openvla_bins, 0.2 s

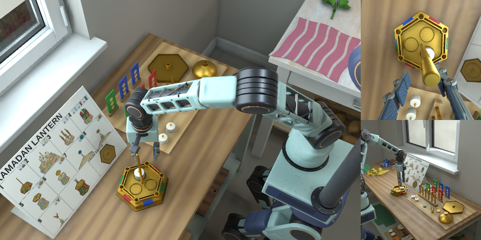R -117 117 1281, -2 58 81, -100 2 -3, 51. Base. Camera 1242, 1 -59 -81

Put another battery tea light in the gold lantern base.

140 115 130 141 125 126 100 128 128 128
